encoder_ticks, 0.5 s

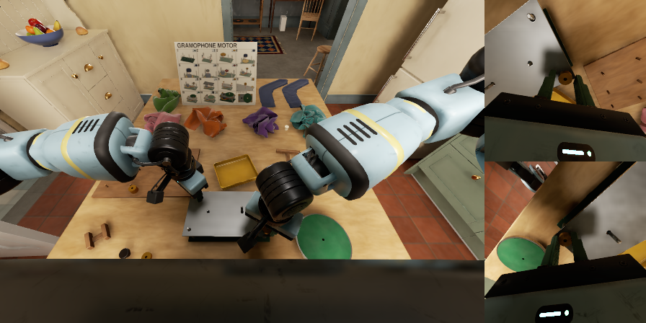R joints 128 19 -116 133 86 -66 -39, 299 -65 94, 0 0 -100, 50 87 0, 23. L joints 106 40 -93 122 -100 87 43, 399 144 94, 1 0 -100, 64 77 1, 35. Torso joints 432. Base. Head 0 52. Camera 175 0 535, 62 0 -79, 0 -100 0
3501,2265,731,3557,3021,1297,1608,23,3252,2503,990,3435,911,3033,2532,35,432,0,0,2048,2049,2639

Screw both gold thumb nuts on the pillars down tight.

3501,2264,732,3556,3022,1297,1608,18,3252,2503,990,3436,908,3032,2533,20,432,0,0,2048,2050,2639
